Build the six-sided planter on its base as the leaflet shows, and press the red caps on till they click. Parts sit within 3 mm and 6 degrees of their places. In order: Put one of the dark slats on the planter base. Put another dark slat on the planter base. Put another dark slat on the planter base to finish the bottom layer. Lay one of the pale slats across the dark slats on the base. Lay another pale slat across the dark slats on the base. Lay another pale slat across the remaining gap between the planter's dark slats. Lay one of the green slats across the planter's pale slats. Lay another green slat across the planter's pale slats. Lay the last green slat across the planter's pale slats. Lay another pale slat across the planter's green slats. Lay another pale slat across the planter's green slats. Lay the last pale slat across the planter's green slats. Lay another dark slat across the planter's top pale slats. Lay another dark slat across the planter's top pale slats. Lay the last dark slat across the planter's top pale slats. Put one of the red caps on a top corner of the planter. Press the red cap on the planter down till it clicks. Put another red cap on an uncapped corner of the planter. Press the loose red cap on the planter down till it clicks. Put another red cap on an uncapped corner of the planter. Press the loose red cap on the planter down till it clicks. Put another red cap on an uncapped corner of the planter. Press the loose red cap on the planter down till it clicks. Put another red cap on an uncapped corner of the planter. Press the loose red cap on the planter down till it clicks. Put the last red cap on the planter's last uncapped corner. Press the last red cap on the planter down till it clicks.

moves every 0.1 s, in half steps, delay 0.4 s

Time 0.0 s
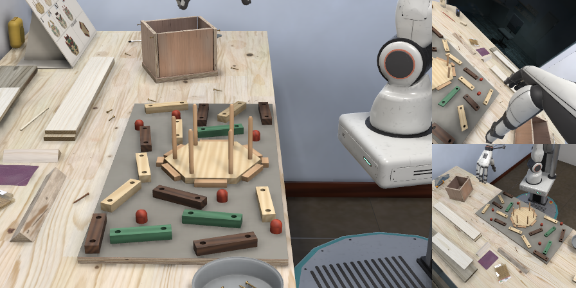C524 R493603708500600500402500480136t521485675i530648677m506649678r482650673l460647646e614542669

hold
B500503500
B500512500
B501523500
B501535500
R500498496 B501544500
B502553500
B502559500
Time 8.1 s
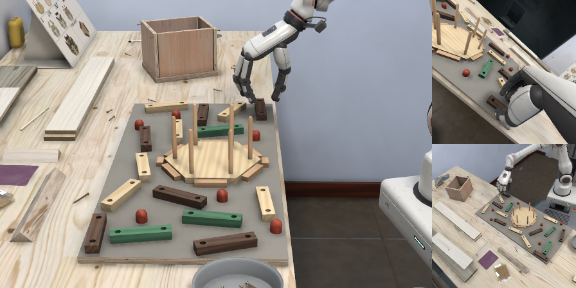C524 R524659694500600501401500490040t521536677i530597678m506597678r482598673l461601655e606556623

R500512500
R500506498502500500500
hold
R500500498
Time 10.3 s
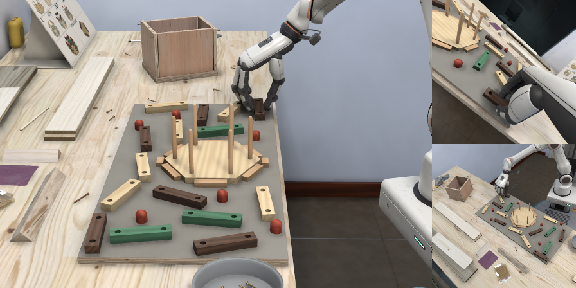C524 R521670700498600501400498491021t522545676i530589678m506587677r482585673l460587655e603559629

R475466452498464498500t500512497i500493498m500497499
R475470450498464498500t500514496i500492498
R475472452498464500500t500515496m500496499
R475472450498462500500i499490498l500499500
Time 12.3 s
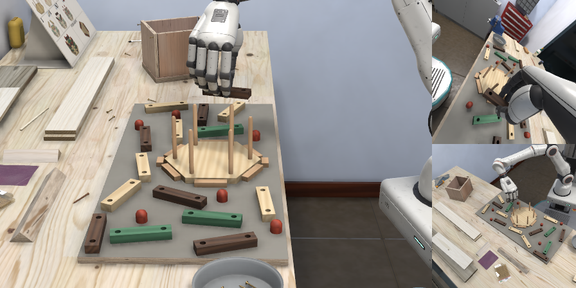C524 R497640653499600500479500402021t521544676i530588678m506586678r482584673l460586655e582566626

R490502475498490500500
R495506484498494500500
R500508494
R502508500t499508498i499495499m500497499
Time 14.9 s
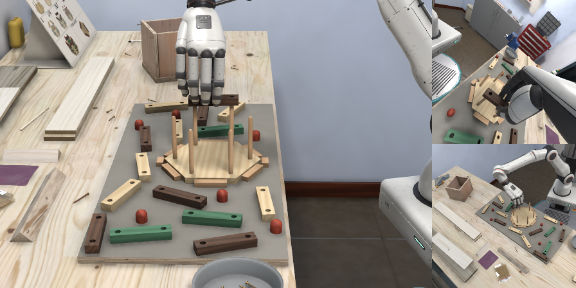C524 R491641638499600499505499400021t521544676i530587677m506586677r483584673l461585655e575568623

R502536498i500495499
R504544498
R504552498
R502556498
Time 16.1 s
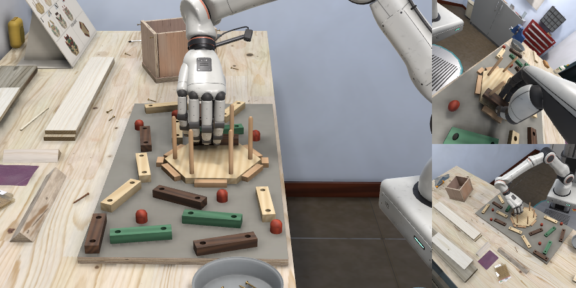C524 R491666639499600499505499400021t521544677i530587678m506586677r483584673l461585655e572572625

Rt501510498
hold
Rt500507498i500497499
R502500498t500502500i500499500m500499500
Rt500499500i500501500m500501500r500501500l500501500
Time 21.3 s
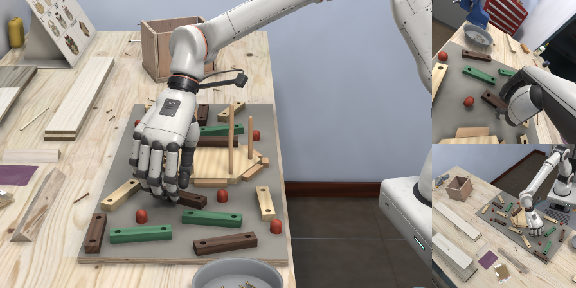C524 R473670578500600500460500409026t521543676i530590678m506589678r482590673l461593655e576564602

Ri500491498r501497499
Rt501514496m500496498r501496499l500498500
R504500500m500496499l500498500
R504484500r500497499
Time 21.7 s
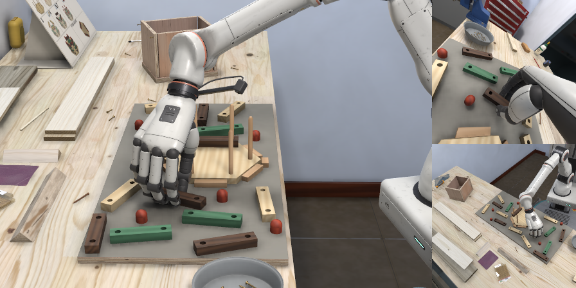C524 R473671578500600500460500409021t522546676i530589678m506589678r482588673l461590655e575564602

R502460502
R501430512500508500500
R503414522500518500500
R502408538500526500500
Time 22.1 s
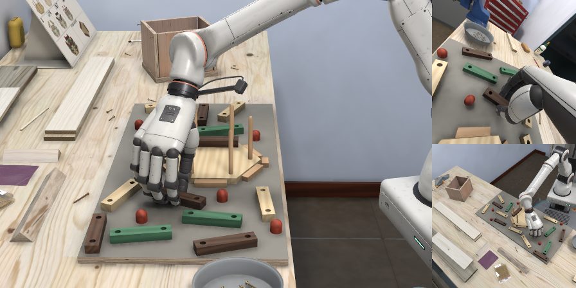C524 R473670578500600500460500409021t522546676i530589678m506588678r482587673l461587655e576564602

R503412550500530500500
R504418562500534500500
R504424568500536500500
R503434574500534500500
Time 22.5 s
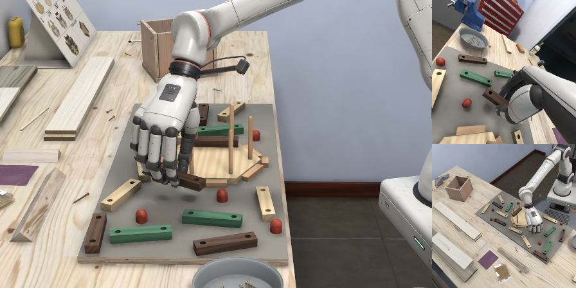C524 R473655582499600500451500413021t522546676i530589678m506588678r482586673l461587655e584559602

R505446578500532500500
R505472576500530500500
R504498566502524500500
R501518542502516500500
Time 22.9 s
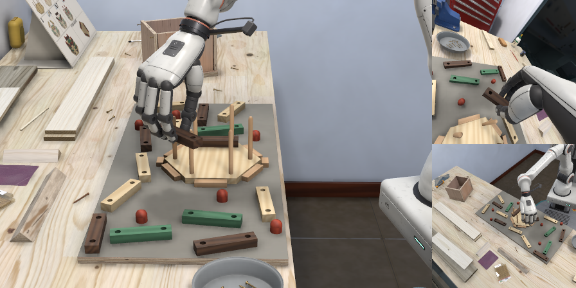C524 R474638596499600499430499429021t522546676i530589678m506588678r482586673l461587655e594556603

R501526518
R502526504502502500500
R502516500
R502506498
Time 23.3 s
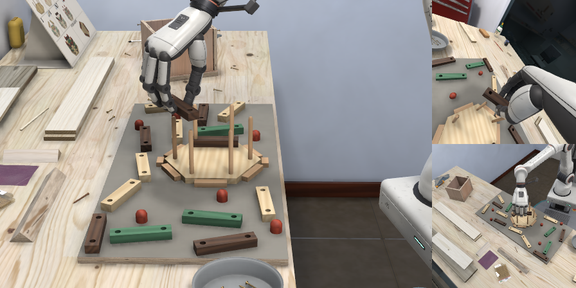C524 R474634612499600499417499445021t522546676i530589678m506588678r482586673l461587655e597555605

R502504500
R502502500i499490497
hold
R502500498
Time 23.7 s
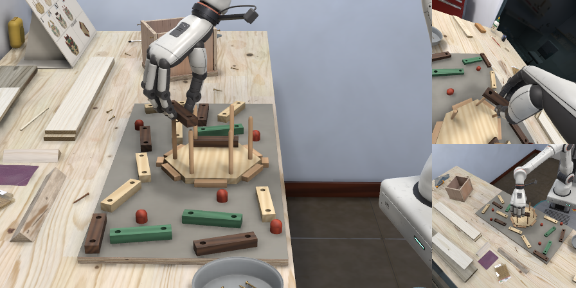C524 R474638613499600499416499446021t522546676i530589678m506588678r482586673l461587655e597555605

hold
R502498500
hold
hold
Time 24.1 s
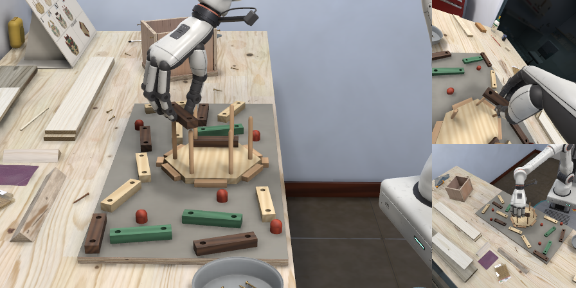C524 R474639613499600500416499446021t522546676i529589678m506588678r482586673l461587655e596555605

hold
R502500500
R504504502498498498500
R504508502
R502512500500500500500
R502514498
R502514500
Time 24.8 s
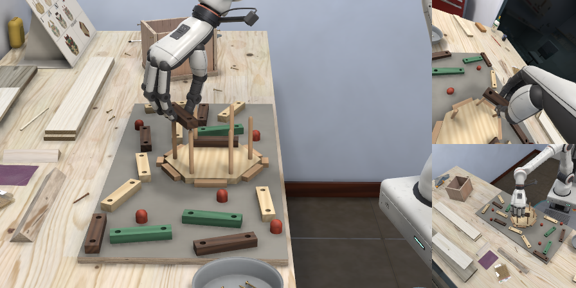C524 R474639613499600499416499446021t522546676i529589678m506588678r482586673l461587655e596555605

R502518500
R502526500
R502536500
R502546500
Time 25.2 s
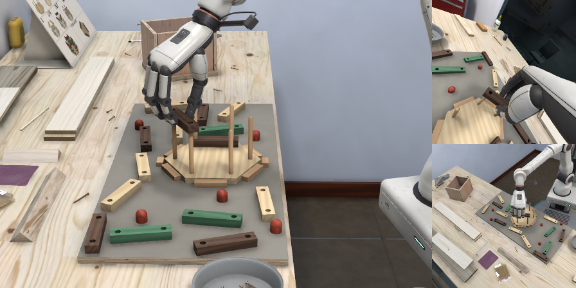C524 R474642613500600499416499446021t522546676i529589678m506588678r482586673l461587655e595555606

R502552500
R502556500
R502558500
R502556500
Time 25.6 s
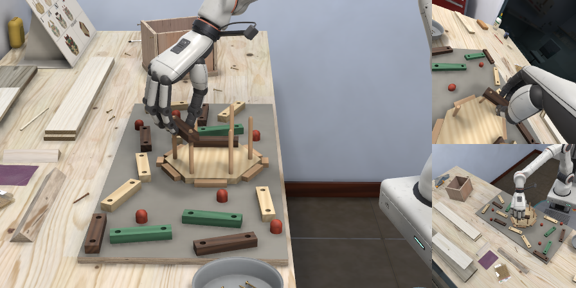C524 R474651613500600499416500446021t522546676i529589678m506588678r482586673l461587655e593556606

R502538500
R502520500
R502506500
R502504500
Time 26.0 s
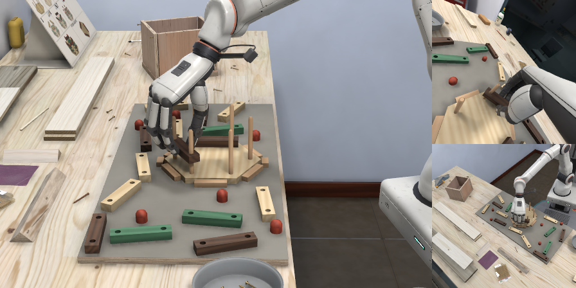C524 R474662613500600499416500446021t522546676i529589678m506588678r482586673l461587655e589558608

hold
hold
Rt500507498i500495498m500498499r500499500
Rt501500500i500499500m500499500r500499500
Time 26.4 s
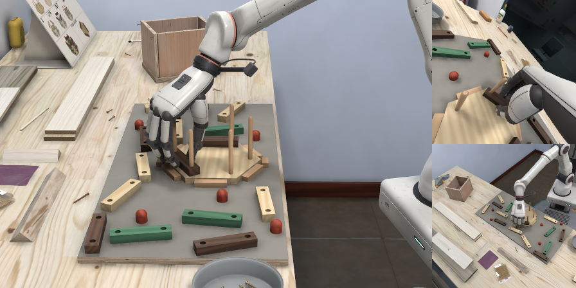C524 R474667613500600499416499446021t522546676i529589678m506588678r482586673l461587655e588558608

R502498500t500499500i500501500m500501500r500501500l500501500
Rt500499500i500502500m500502500r500502500l500502500
R502494500t500498500i500502500m500503500r500503500l500503500
R502486500t500498500i500503500m500503500r500504500l500504500
R500470500t499493500i500506500m500507500r500510500l500510500
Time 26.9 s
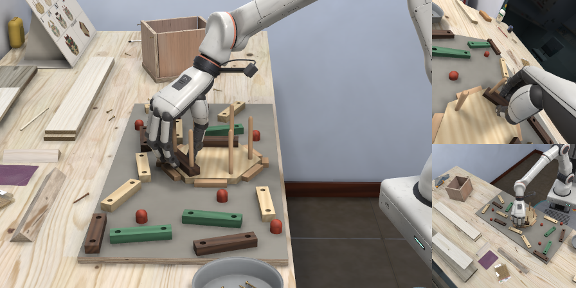C524 R474667613500600499416499446023t522544676i529590678m506588678r482586673l461587655e588558608

R500452500l500511500
R500426500
R500406502t500498500r500501500
R495406512500504500500
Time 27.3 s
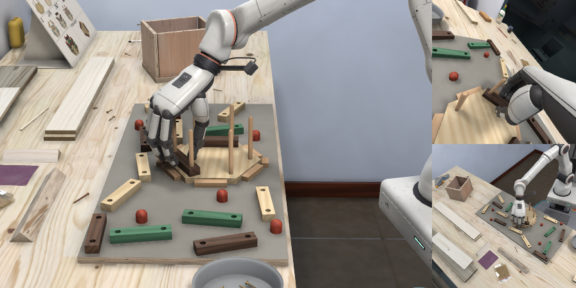C524 R474664613500600499416499446031t522541676i529594678m506593678r482593673l461593655e589558608

R486424527500508500500
R468472554500514498500
R451514577500520498500
R446540587500524500500
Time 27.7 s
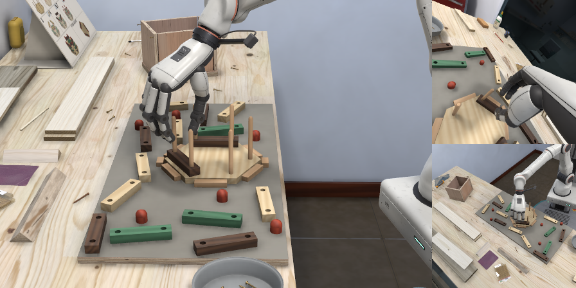C524 R474646614499600499415499447039t521536676i529597678m506597678r482598673l461601655e595556606

R448544589502524502500
R448546587502524502500
R451546583502524502500
R457546573504520502500
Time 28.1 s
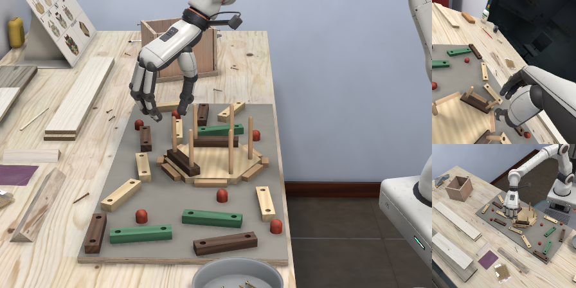C524 R464646629501600499409500459039t521536676i529597678m506597678r482598673l461601655e586559611

R464544562504516502500
R475538542502512504500
R484532527
R493522512
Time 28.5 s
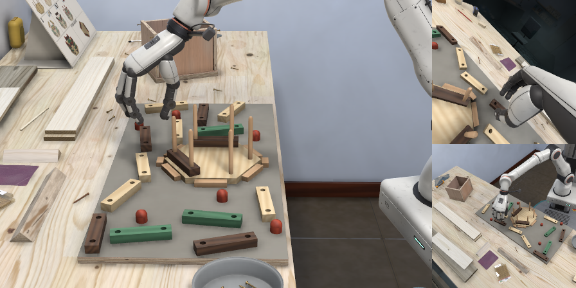C524 R453656647501600499403501475039t521536676i529597678m506597678r482598673l461601655e575567619

R500512502
R502506498
R502502500
hold
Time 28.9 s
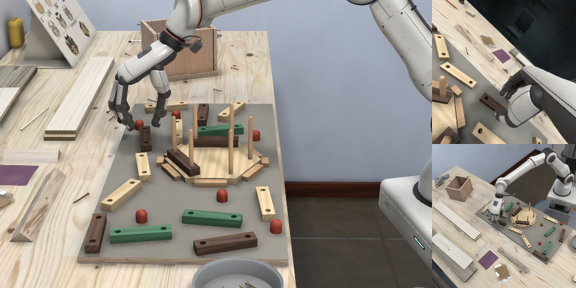C524 R449663653500600499402500480039t521536676i529597678m506597678r482598673l461601655e570572622

hold
R502498498
hold
hold
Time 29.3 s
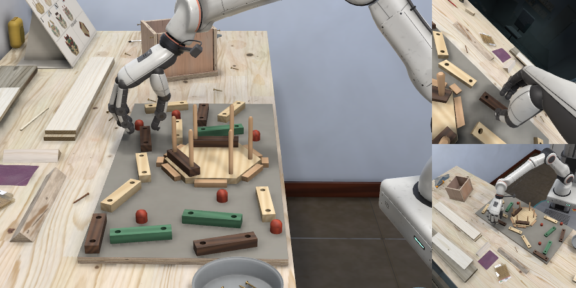C524 R449664653499600500402499480039t521536676i529597678m506597678r482598673l461601655e570572622

hold
R504516498500502500500t500504500i500495500m500495500r500494500l500494500
R504534498t500510500i500489500m500489500r500489500l500489500
R504534498t500502500i500499500m501500500r500495500l500495500
R502520500t500506499i500498499m500500499r500497500l500497500
R502506500t501507499i500497499m500499500r500498500l500498500
Rt500509498
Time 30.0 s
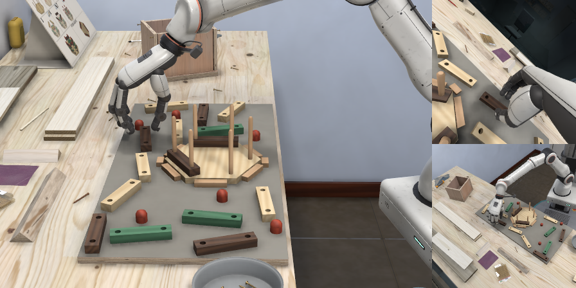C524 R449667653500600500402500481034t521538676i529594678m506594678r482594673l461597655e570572622

Rt500508498i500496499r500497500l500497500
Rt500508498i500495499m500498499
Rt501509498r500498499
R502500498t501510498i500494499m500498499r500497499
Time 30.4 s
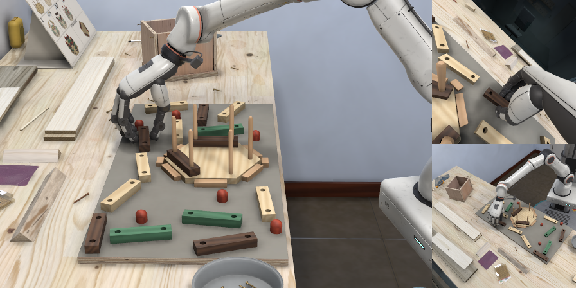C524 R449671653500600500402500481024t522544676i529590677m506590678r482588673l460591655e569573623

R502484498t501511497
R502462498500502500500t501512497i500493498m500497499l501499500
R508432493502508500500t501513496i500491497
R521414485502512500500t501514496
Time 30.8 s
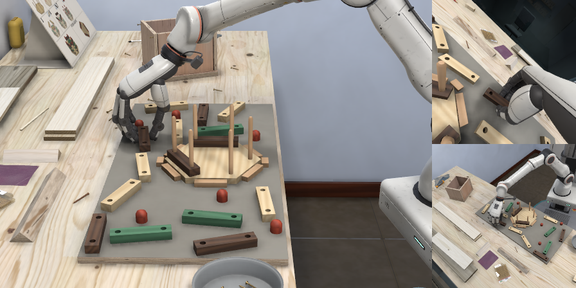C524 R449671653500600500402500481022t522545676i530589678m506589677r482587673l460589655e569573623

R536412472500516500500t501515496
R548418463500520500500
R559426454500522500500i499491498
R567436450500524498500
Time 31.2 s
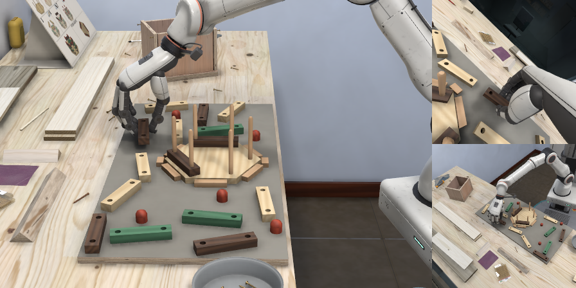C524 R450661652500600500401500485021t522546676i530589678m506588677r482586673l461588655e575568619

R572446444500524498500
R574452445500524498500
R578458441500524498500
R580464439500524498500
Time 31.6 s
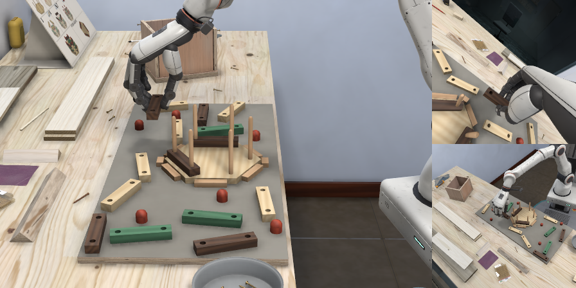C524 R462644644498600500400498501021t522547676i529590678m506588677r482586673l461588655e592557609

R580472439500524496500
R580478439500524496500
R582488439498522496500
R580496441498520496500
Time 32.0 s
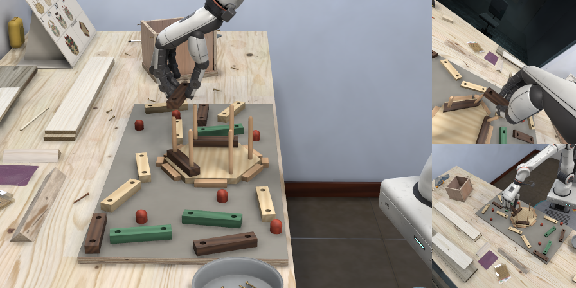C524 R480633630498600501403497523021t522547676i529590678m506588677r482586673l461588655e613551600

R569512448500518496500
R555524457500514496500t500514496i500489497
R536532472498508496500
R517532487
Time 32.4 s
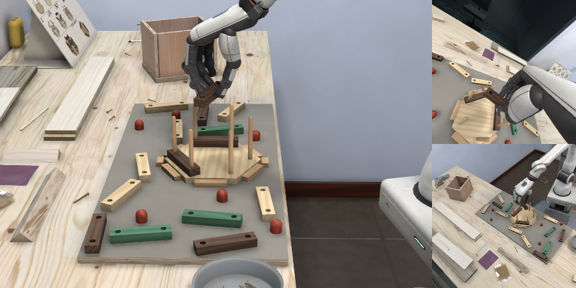C524 R496630619498600501408498538021t522547676i529590678m506588677r482586673l461588655e633552595

R506526494
R502516498
R500508500
R500504500
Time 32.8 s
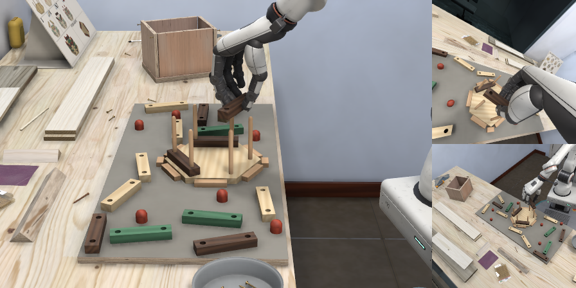C524 R506635611498600501412498547021t522546676i530589678m506588677r482586673l461588655e640553596

R502502500
R502502500
hold
hold
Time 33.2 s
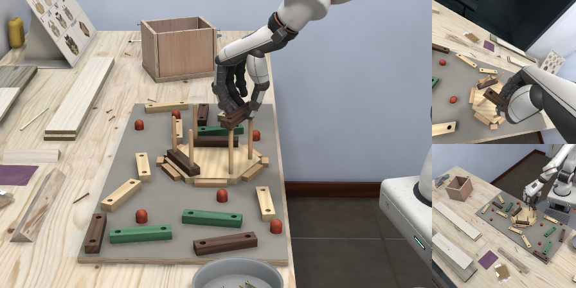C524 R506639611499600501411499546021t522546676i530589678m506588677r482586673l461588655e639553596

hold
hold
hold
R498500500
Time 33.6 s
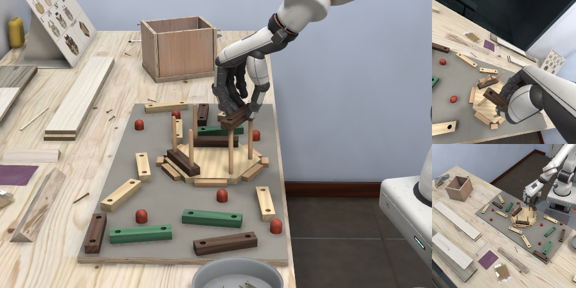C524 R507639611499600501411499546021t522546676i530589678m506588677r482586673l461588655e640553596

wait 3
R504502504498502500500
R505504508
R504508506
R500510502
R500512500t499514496m500498500r501498499
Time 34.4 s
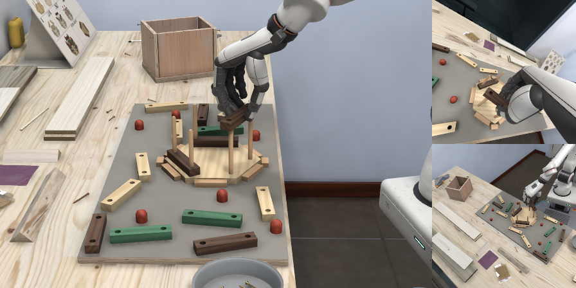C524 R506639611499600501411499546021t522546676i530589678m506588677r482586673l461588655e639553596

R500514500
R502522500
R500530500
R500538500
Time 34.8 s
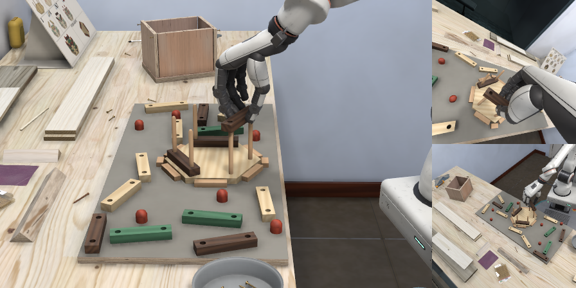C524 R507641612499600500412500547021t522546676i530589678m506588677r482586673l461588655e639553596

R500544502500500502500
R502552502
R502558500
R500560500t500514496r500499500
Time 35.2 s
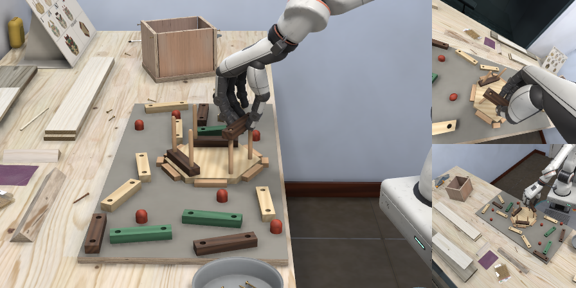C524 R507647612500600500412500547021t521546676i530589678m506588678r483586672l461588655e637552596

R500556500
R502540500
R502520500
R500508500
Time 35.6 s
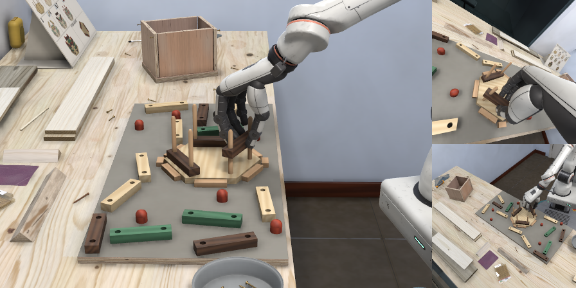C524 R507659612499600500412499547021t521546676i530589678m506588678r483586672l461588655e632551596

R500504500
hold
hold
Rt500507499i500495499m500499500
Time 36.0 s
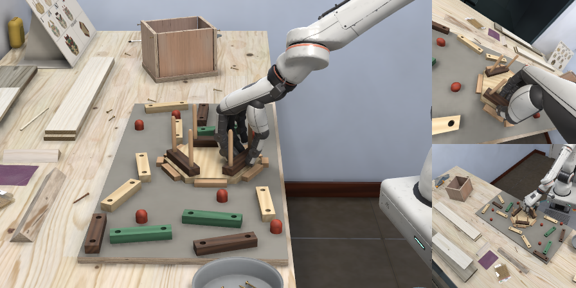C524 R507667612499600500412499547021t521546676i530589678m506588678r482587673l461588655e628551597

Rt499500500i500499500m500499500r500499500
R500500502t500499500i500501500m500501500r500501500l500501500
Rt500499500i500502500m500502500r500502500l500502500
R502496500t500499500i500503500m500503500r500503500l500503500
R502488500t500498500i500503500m500503500r500504500l500504500
R500474500t500493500i500506500m500507500r500509500l500511500
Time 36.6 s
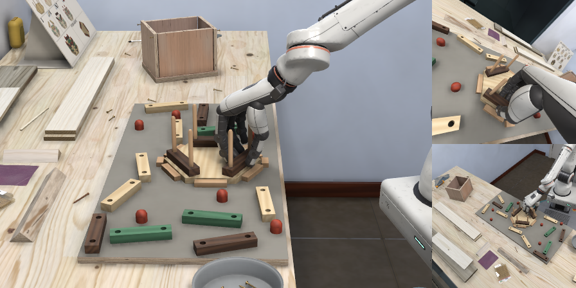C524 R506667612499600500412499547023t521545676i530589678m506588678r482587673l461588655e628551597

R500458500
R500434500t500495500
R500414500
R500404500500498498500
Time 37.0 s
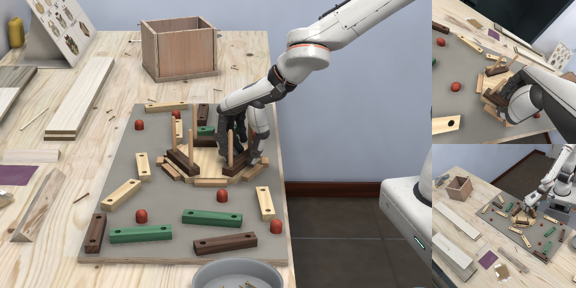C524 R507664612499600500412499547031t521541676i530594678m506593678r482593673l461595655e630551597

R503404492500494498500
R508432464500484498500
R514464433500472498500
R519500417500466498500
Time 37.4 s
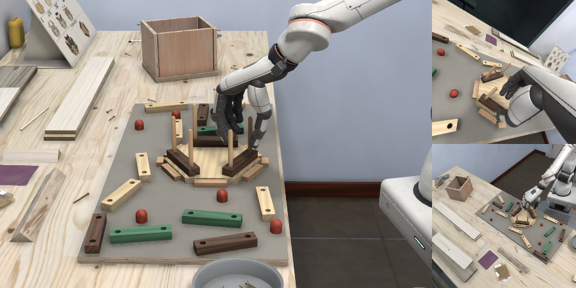C524 R507650612498600500412498547039t521536676i530597678m506597678r482598673l461601655e638552596

R519520415498464500500
R519538417498464500500
R519544421498464500500
R519554425498466498500
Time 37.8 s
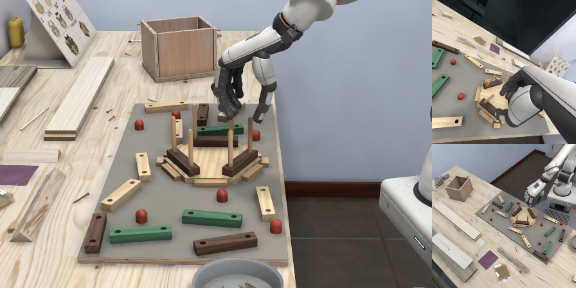C524 R509637602499600501406499533040t521536676i530597678m506597678r482598673l461601655e645554598

R519564427496468498500
R514566443496474500500
R511564459496480500500
R508554474496488500500
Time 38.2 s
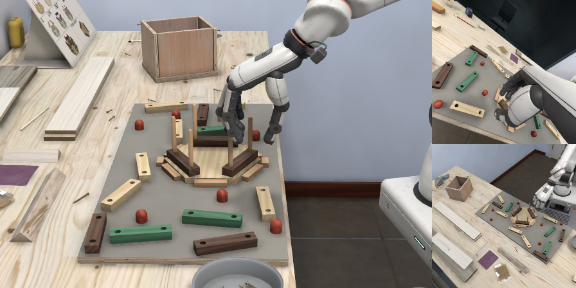C524 R513646584499600502400499506040t521536676i530597678m506597678r482598673l461601655e645554601

R505540490498494500500
R502526496
R500516500
R500508500
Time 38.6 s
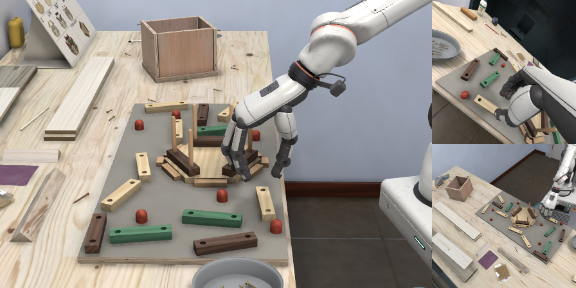C524 R516659572500600501401500488040t521536676i530597678m506597678r482598673l461601655e640553601

R502504500
hold
hold
hold
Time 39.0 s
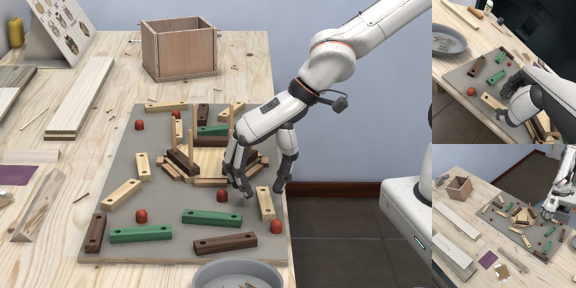C524 R516665572500600501401500487040t521536676i530597678m506597678r482598673l461601655e638552600

R502520500498500500500t500506500i500494500m500494500r500494500l500495500
R504536500i500489500m500489500l500489500
R502534502t500505500i500494500m500495500r500494500l500495500
R500520502t500504500i500495500m500495500r500494500l500495500
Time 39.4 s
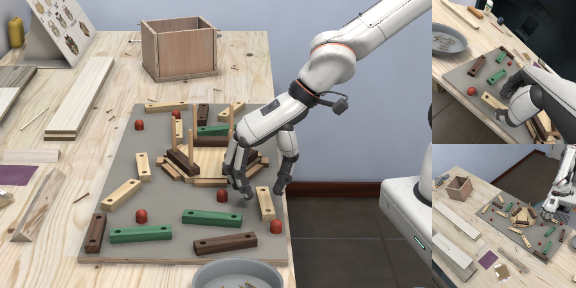C524 R516665572500600501401500487040t521536676i530597678m506597678r482598673l461601655e638552600

R500510500t500504500
Rt501505499i500496499m500498499
R502510502t502513497i500492498m500497499r500494500l500494500
Rt502516495i500491497m500496498
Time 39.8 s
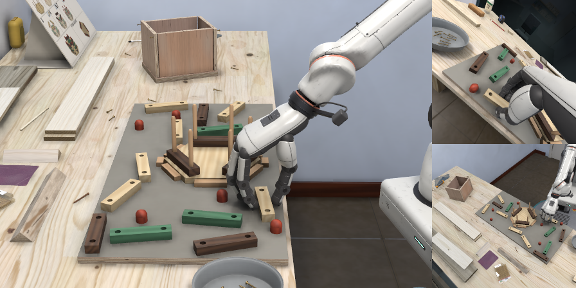C524 R516671571500600500401500487026t521541677i530588678m506589678r482590673l461593655e634552600

R502510502500500502500
R502506502t502515496r500497499l500497500
R502490502t502516496i499492498r500497499
R500470504t502517496i499491497m500497499r500496499
